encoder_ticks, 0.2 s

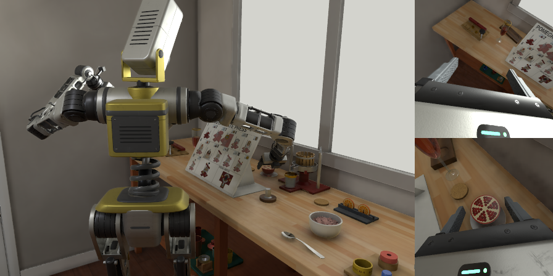R joints 29 69 -53 65 -55 19 -53, 525 -533 44, 76 11 -64, 14 -99 0, 89. L joints 55 48 -20 112 -109 86 7, 517 215 379, 63 -44 -64, -58 -82 0, 110. Torso joints 460. Base. Camera -1067 -184 551, 98 -2 -22, -3 -100 0
2376,2835,1448,2784,1428,2265,1441,89,2672,2589,1815,3322,811,3032,2127,110,460,0,0,2048

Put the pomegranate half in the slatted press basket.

2384,2837,1436,2788,1416,2261,1454,58,2672,2589,1815,3322,811,3032,2127,110,460,0,0,2048
